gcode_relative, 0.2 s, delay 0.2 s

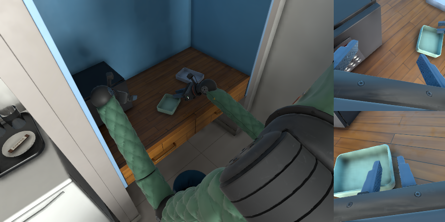R 758 -131 715, 78 39 -48, 44 -90 0, 30. L 794 168 874, 50 -57 -65, -80 -59 -10, 110. Camera 69 431 1519, 56 -39 -73, -63 -77 -7

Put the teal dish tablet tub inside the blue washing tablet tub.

T1 G91 G1 X0.3 Y0.1 Z-0.8
T2 G91 G1 X0.0 Y0.2 Z0.0
